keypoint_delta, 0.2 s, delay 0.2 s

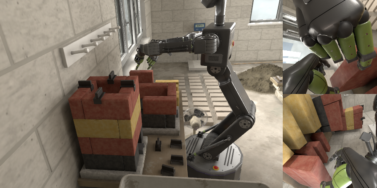R 27 578 1689, -60 79 9, -17 -2 -99, 42, tips 15 8 124, 15 85 126, 6 44 74, -10 40 67, -22 39 60. L -72 578 1705, -45 89 8, -17 0 -98, 41, tips 15 -8 125, 15 -85 126, 6 -44 74, -10 -40 67, -22 -39 60. Base. Camera 813, -3 44 90, 100 7 0

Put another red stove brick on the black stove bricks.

R501513499502502503500502495t500500500i500500500m500500500r500500500l501501499 L499514498501500504499500496t500500500i500500500m500500500r500500500l500500500 B500500500
